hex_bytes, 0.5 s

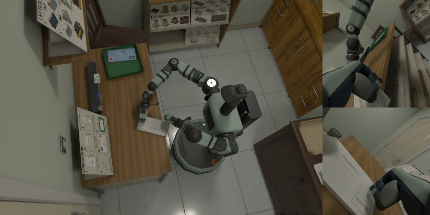R -8 1740 583, -9 94 -34, -21 -35 -91, 0, tips 18 37 67, 14 40 105, 5 36 62, -8 33 55. L 170 1739 612, -23 95 18, 75 30 -60, 0, tips 18 -37 67, 14 -40 105, 5 -37 62, -8 -33 56. Base. Camera 2589, 6 93 37, 100 -7 0

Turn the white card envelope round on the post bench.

7F77C28C1800800800FFF8008008008008008008008008008008008007AA88A8CE800800800FFF800800800800800800800800800800800800800800800
